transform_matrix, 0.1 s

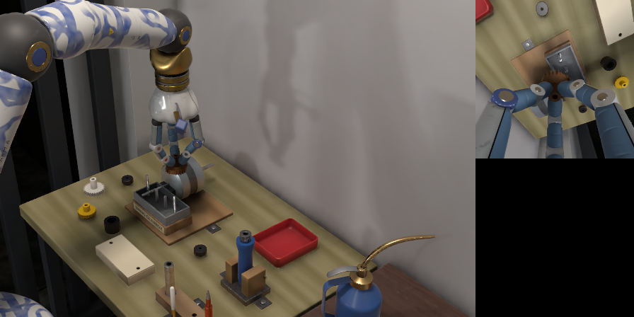R 544 183 162, 0 0 -100, -62 79 0, 9, tips 0 -12 146, 11 6 146, -11 6 147. Base. Camera -40 -891 950, 47 70 -55, 83 -56 0
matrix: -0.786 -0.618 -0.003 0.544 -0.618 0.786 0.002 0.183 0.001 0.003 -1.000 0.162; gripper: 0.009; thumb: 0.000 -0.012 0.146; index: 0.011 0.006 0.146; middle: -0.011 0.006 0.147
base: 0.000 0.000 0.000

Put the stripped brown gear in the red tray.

matrix: -0.786 -0.618 -0.005 0.576 -0.618 0.786 0.001 0.144 0.004 0.004 -1.000 0.166; gripper: 0.000; thumb: 0.000 -0.003 0.142; index: 0.001 0.000 0.140; middle: 0.000 -0.001 0.140
